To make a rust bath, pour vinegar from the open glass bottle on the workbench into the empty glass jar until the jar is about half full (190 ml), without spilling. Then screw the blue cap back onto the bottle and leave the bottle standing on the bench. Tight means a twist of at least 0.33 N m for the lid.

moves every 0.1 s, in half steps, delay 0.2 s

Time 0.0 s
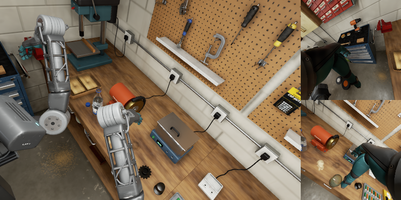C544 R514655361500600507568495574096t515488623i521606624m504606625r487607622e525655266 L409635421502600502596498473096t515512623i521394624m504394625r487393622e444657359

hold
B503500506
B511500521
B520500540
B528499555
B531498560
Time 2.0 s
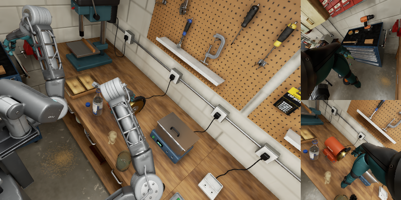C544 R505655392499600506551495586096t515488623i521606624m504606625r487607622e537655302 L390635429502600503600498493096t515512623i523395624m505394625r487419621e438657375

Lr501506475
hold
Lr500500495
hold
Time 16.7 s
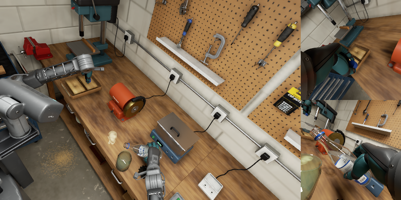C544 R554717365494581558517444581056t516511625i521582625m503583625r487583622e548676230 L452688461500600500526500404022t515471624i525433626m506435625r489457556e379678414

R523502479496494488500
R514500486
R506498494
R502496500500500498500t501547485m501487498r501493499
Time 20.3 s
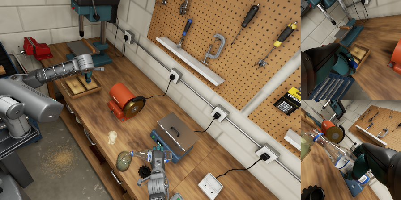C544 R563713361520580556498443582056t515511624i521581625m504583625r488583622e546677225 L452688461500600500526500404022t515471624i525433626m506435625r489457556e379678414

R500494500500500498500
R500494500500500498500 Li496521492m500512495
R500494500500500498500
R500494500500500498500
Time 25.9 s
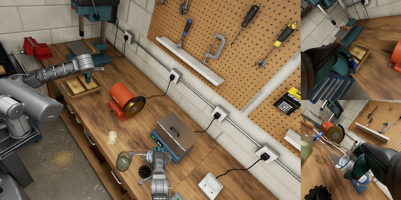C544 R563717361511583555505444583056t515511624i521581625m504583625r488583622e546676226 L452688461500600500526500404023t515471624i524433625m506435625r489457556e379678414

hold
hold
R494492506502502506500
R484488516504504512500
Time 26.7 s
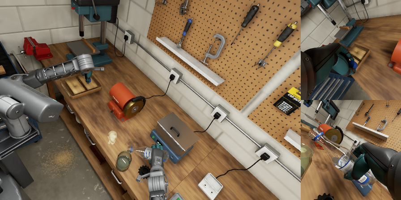C544 R559715365504582557514443581056t515511624i521581625m504583625r488583622e547677228 L452688461500600500526500404023t515471624i524433625m506435625r489457556e379678414

R446470554509514538500
R444472554509514538500
R446474552509514538500
R447474550509514538500t503547485m501487498r501493499e508518554
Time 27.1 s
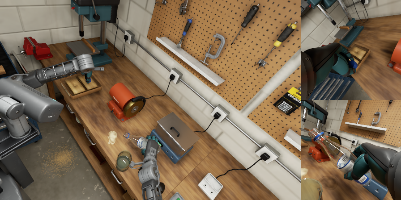C544 R548710376490577563536444575056t515511624i521581625m504583625r488583622e550680236 L452688461500600500526500404023t515471624i524433625m506435625r489457556e379677414

R446472552509514538500e508514554
R444474552509514538500
R444478552509514536500
R441484550509512536500
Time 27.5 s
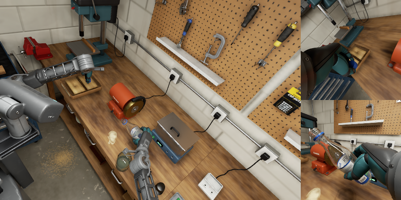C544 R536705387476568569557452567056t515511624i521581625m504583625r488583622e552683247 L452688461500600500526500404023t515471624i524433625m506435625r489457556e379678414

R428498552509512534500
R418514552507512534500e488550578
R408528551507512532500e480558583
R404534551507512530500e472564585
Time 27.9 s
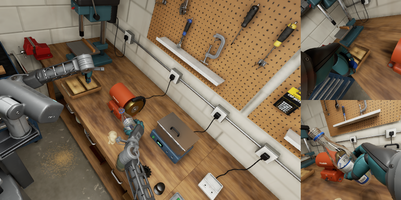C544 R523703398467556576573464558056t514511624i521581625m504583625r488583622e552690260 L452688461500600500526500404023t515471624i524433625m506435625r489457556e379678414

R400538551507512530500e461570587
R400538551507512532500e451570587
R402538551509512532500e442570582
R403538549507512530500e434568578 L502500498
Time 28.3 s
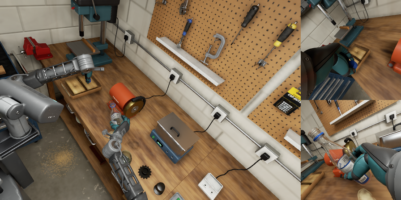C544 R501711411462543582585481549056t514511624i521581625m504583625r488583621e544707282 L452688461500600500526500404023t515471624i524433625m506435625r489457556e379678414

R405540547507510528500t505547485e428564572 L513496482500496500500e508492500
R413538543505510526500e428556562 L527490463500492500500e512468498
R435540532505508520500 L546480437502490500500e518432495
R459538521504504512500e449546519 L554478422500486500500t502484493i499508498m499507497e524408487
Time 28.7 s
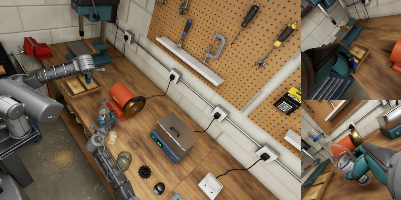C544 R484717420461531587590495543056t514511624i521581625m504583625r488584621e534717294 L454687459500600500528500404015t514467623i523436625m506439623r489457556e380677414

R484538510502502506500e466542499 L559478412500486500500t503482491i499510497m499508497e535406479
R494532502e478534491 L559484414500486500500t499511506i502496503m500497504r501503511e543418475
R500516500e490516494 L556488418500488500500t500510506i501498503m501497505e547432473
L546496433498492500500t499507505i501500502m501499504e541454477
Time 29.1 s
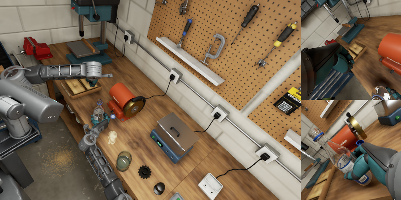C544 R477726424461526588592502540056t514511624i521581625m504583625r488584621e524727299 L464684443500600500536500407000t516451619i523445623m505446621r489457556e385662411

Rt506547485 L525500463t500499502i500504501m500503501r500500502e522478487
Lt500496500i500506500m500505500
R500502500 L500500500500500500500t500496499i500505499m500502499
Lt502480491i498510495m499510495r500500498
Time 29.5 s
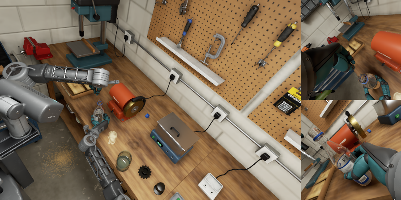C544 R477727424461526589592501540056t516511624i521581625m505583625r488583621e522729298 L471683432500600500541500409000t515458625i524446626m506447626r490460566e392651407

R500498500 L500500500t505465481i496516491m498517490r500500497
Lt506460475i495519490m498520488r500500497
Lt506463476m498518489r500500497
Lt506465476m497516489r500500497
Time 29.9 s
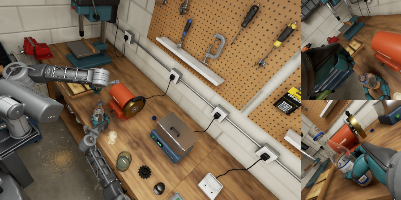C544 R477727424461526588592501540056t516511624i521581625m505583625r488583621e522729299 L471683432500600500541500409000t515453623i521448625m506450624r490460564e392651407

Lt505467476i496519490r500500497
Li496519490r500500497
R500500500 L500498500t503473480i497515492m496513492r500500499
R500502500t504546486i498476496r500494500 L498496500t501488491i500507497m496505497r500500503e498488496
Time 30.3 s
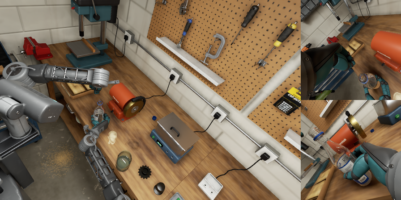C544 R477727424461526588592501540056t516511624i521581625m505583625r488583621e522729299 L471683432500600500541500409000t516451622i524448625m507450624r490460560e392652407

R500506500t501523497i499488499m500494499r500497500 L496490502t498510500i501494501m496493502r500500506e496482494
Rt500499500i501500500m500501500r500501500 L496486504t498515502i500489504m498490504e494480494
Rt500498500i501502500m500502500r500502500 L494484504t499519503i500488503m499486504r500500503e494480494
Rt500497499i500504500m500504500r500505500 L494482502t500510502i499494501m500494501e494478492
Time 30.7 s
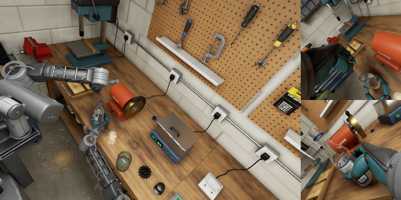C544 R477727425461526589592501540059t516509625i521582625m505584625r488584622e522729298 L471681432500600500541500409000t515458621i527444626m504444626r490460564e391649406

Rt500489499i499511500m500511500r500511500 L494482502t500508501i499494499m500494499r500500501e494480492
Rt499481499i499515501m500517500r500514500 L494480504t500502501i499498499m501498499e494480492
R500498500t499488500i500511500m500510500 L494482504t500505501i499495500m501495500e494480492
Rt499498500i500503499m500502500r500504500 L494482504t500502501i499498500m501498500e494480492
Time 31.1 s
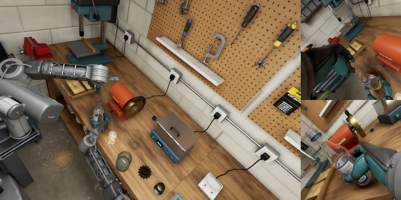C544 R477728424461526588592502540076t516501624i521591626m505592626r488593622e522729298 L470678433500600500541500409019t515470623i526436626m504436626r490460566e390646405

L494482502498500498500t500505501i499495500m501496500e490480492
L492480502496500496500t500501500i499499499m501499499e486482494
R502498494t500501500 L488482500492502490500t500504500i500496499m500496499e474484497
R504494488 L486482496486502484500t500501500i500499500m500499500e462484497
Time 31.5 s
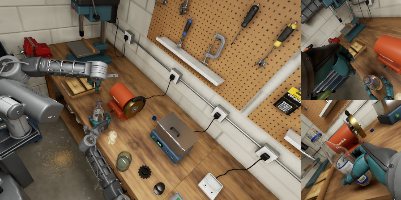C544 R477727424461526588592502540089t515494624i521598625m504598626r488599622e522729298 L468674433501600499541499409028t515474624i524432626m506432626r490460566e389642403

R509490472 L484482492481502475500t500503501i500497500m500497500e450490503
R513484456i500501500m500501499 L484482490477502471500t500501500i499499500m501499500e446504508
R522474443498498498500 L482482487475504467500t500502500i499498500m501497500
R526466437496496494500t500499500 L482486487475504467500t500501500i500499500m500499500
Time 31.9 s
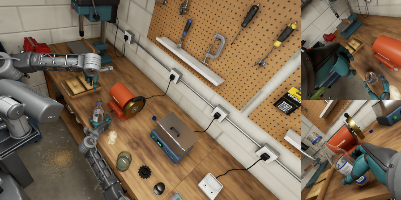C544 R478726421461526588592502540088t515495624i521598625m504598626r488599622e524729296 L466671432513599489538485409033t515477624i524429626m506429626r490460566e382639403

R526458441492494488500r500501500e551464461 L482486487475504467500t500503500i500498500m500498500
R525454451489490482500 L482486489473504469500t501501500i500499500m500500499
R525448463485486476500t500499500i500501500m500501500r500501500 L482486489473504469500t501503500i500497500m500498500
R525444469481484471500t500500501 L482486489475504467500t500501500i500499500m500499500
